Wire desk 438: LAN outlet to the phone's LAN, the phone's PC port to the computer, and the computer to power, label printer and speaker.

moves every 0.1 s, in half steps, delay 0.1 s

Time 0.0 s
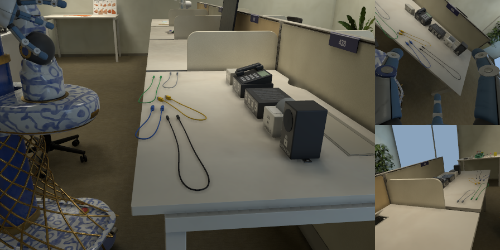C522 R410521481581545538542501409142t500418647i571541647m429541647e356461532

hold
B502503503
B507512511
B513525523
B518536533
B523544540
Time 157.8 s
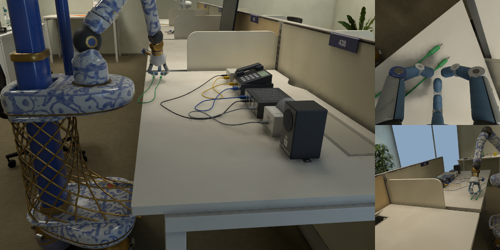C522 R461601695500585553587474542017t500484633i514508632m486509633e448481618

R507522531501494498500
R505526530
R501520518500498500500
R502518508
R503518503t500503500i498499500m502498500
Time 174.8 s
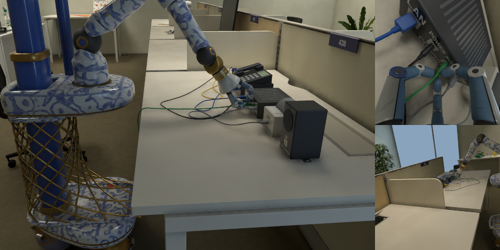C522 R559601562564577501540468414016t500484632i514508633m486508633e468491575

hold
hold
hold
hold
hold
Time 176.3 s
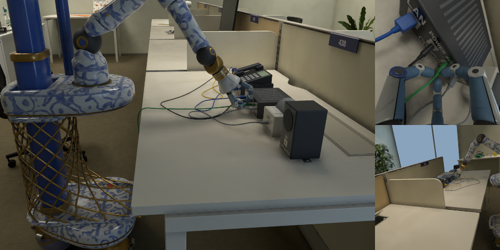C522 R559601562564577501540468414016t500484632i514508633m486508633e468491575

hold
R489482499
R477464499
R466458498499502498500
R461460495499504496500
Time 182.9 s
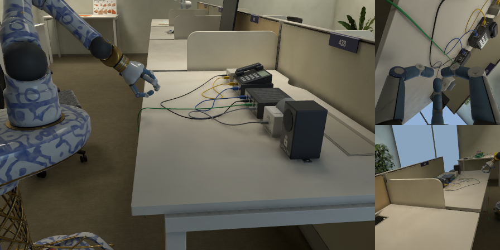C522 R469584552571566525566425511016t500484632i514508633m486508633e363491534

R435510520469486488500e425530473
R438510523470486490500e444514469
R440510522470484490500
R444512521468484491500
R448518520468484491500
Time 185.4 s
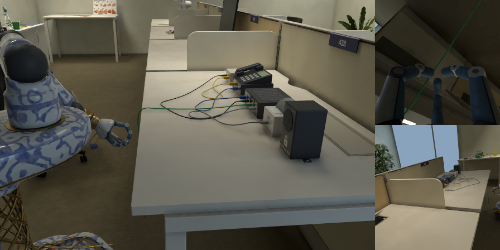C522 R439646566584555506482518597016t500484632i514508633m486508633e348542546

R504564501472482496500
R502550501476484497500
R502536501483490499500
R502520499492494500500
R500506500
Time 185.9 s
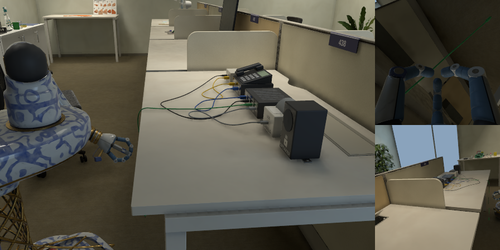C522 R440661566585553504470542586016t500484632i514508633m486508633e355555550

R500500500500500500500
hold
hold
Re497500497
R500504500e497504497
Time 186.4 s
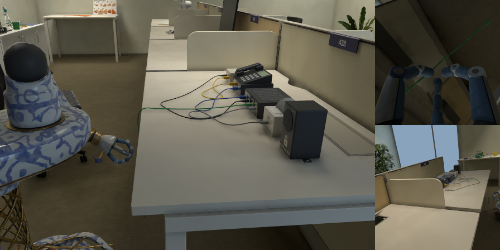C522 R440662566585553505469542585016t500484632i514508633m486508633e356556550

R500512500e500512500
R500522500e498522501
R500528500e498528501
R500536500e500536500
R500544500e502544499
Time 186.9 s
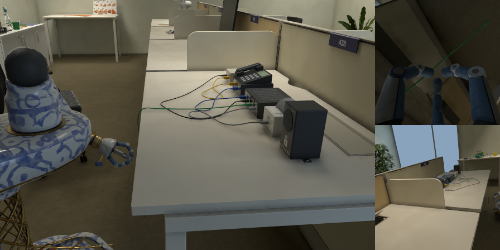C522 R440666566585553505469542585016t500484632i514508633m486508633e355560549

R500552500e504550499
R500544500e502542499
R500536500e500536500
R500536500e500536500
R500536500e500536500
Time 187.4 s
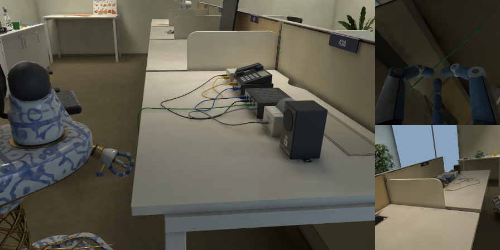C522 R440679566585553505469542585016t500484632i514508633m486508633e356572549

R500534500e500534500
R500532500e498532501
R500536500e498536501
R500544500e500544500
R500542500e500542500
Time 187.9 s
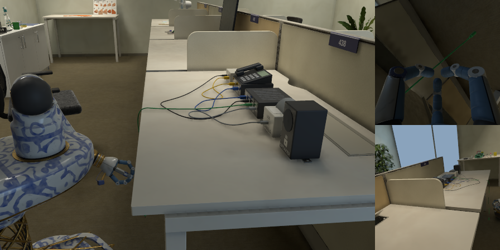C522 R440688566585553505469542585016t500484632i514508633m486508633e356582549

R500542500e500542500
R500540500e500540500
R500536500e500538500
R500536500e500536500
R500540500e500540500
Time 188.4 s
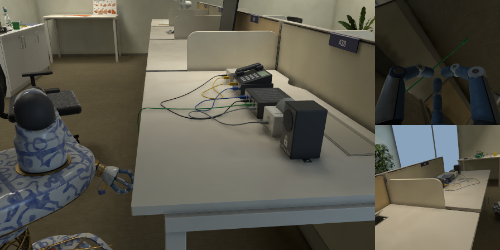C522 R440699566585553505469542585016t500484632i514508633m486508633e356594549

R500540500e500542500
R500536500e498538501
R500540500e500540500
R500540500e500540500
R502540499e500540500
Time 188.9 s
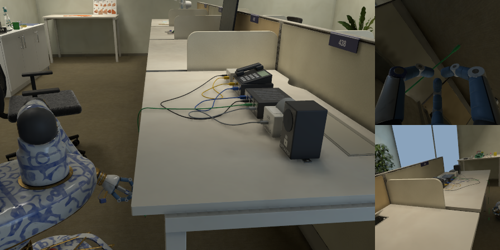C522 R440711566585553505469542585016t500484632i514508633m486508633e356605549

R500542500e500542500
R500540500e500542500
R500538500e500538500
R500538500e500538500
R500532500e498532501
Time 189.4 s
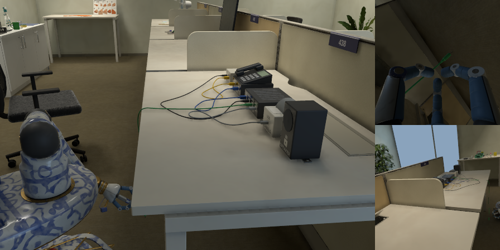C522 R440723566585553505469542585016t500484632i514508633m486508633e356616549

R500524500e493526498
R500514500e496516499
R500506500
hold
hold
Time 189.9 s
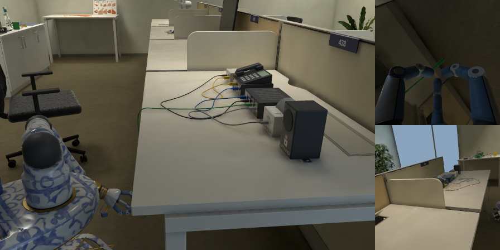C522 R440728566585553505469542585016t500484632i514508633m486508633e355622549

hold
hold
R516506504497500505500t500498500i502501500m498501500
R529510506497500509500
R533512507497500511500
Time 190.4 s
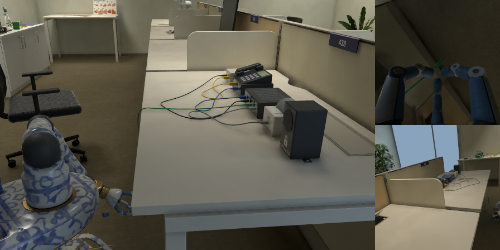C522 R443729567584555504468543584018t500483632i514508633m485508633e357622550

R529512506497500509500
R525510505497500505500
R518508503499500502500
R515508500
R513510500
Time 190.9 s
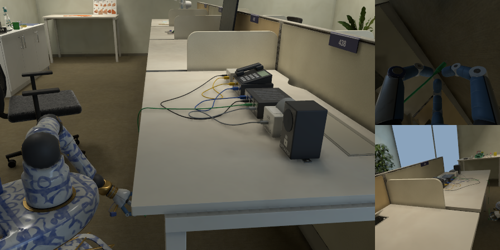C522 R449732568580560502466543584020t500482632i515509633m484509633e364622553

R513510500
R511508501
R506504500
hold
hold
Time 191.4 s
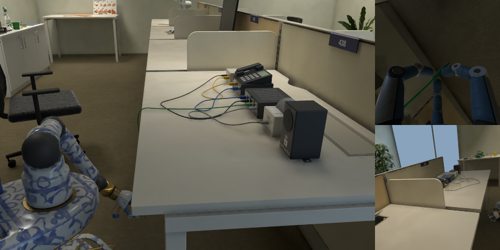C522 R452734568580560503466543584020t500482632i515509633m484509633e367625553

Rt500503500i497498500m503499500
Rt500505500i496497500m505497500
Rt500505500i496497500
Rt500504501i495497500m505497500
Rt500504501i495498500m505497500
Rt500504500i495498500m505497500
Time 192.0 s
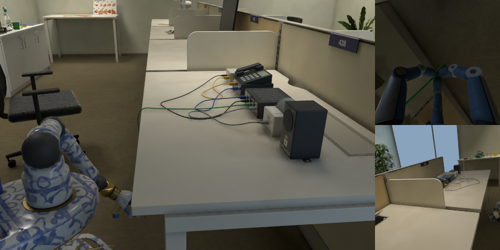C522 R452734568580560503465543584008t500488633i510506633m490506633e367625553

Ri495497500m503499500
Rt500500499i498498500m500500499
Rt500505496i496497496m506496494
Rt500509494i492495492m512492490
Rt500512492i489494489m515490487
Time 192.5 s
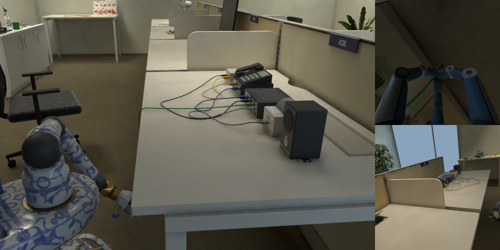C522 R452734568580560503465543584003t500489633i506503633m491506634e367625553

Ri489494491
hold
hold
R502502499
hold
R500500500
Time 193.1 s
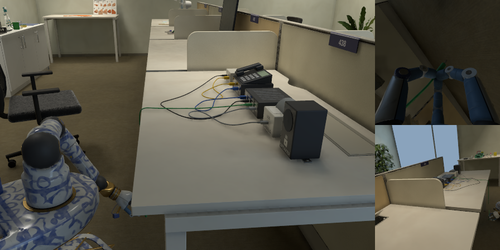C522 R452734568580560503466543584001t500490633i505503630m492506634e367625553

hold
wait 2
R500498500
R493488504506504500500e491492499
R484478509511508501500e482480497
R476468511515512502500
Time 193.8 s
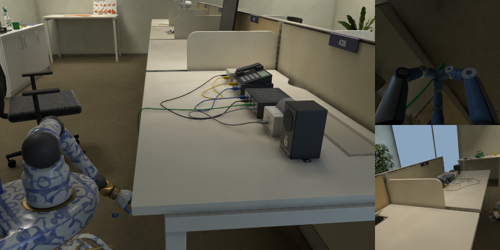C522 R451732569580560503467540586001t500490633i505503630m492506634e366624553

R473462514519514500500
R473460514519514500500
R476466511516514499500
R486480508510508499500
hold
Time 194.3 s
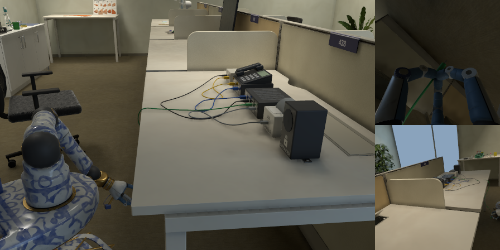C522 R444723572580560503478525594001t500490633i505503630m492506634e361614553

hold
hold
hold
hold
hold
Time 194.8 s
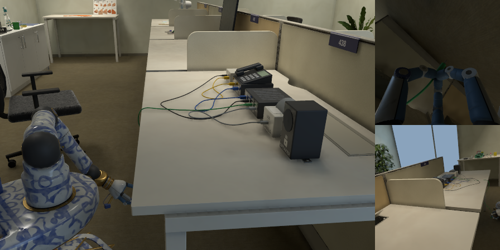C522 R444723572580560503478525594001t500490633i505503630m492506634e361614553

hold
hold
hold
hold
hold
R497486503509506501500
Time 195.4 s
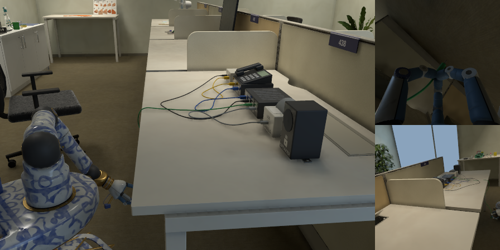C522 R444723572580560503478525594001t500490633i505503630m492506634e361614553

R492472507520514502500
R490464509526518503500e479472492
R489460512528520502500
R489458512530520501500
R489458512530520501500
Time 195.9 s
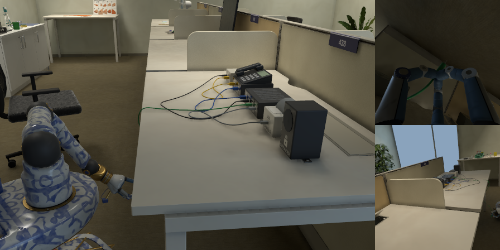C522 R442716574579561504490507599001t500490633i505503630m492506634e357607551

R489456512528520504500
R489458512528522504500
R489458512530522503500
R491458511528522502500e485466486
R489458512528522502500
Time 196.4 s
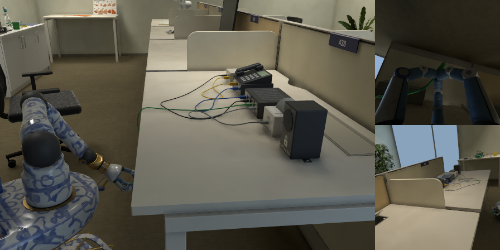C522 R439704577578562506510479597001t500490633i505503630m492506634e354597549

R489456512528520504500
R490454509528520504500
R490454509528522504500
R492448509528524504500
R492446509528522504500
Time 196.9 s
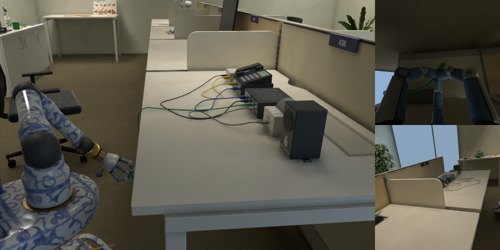C522 R436692580577564507530454584001t500490633i505503630m492506634e352586545

R492442507528522502500
R494438506528522502500
R495436504528524504500
R497432503526524504500e520438475
R497428503526522503500e525434472
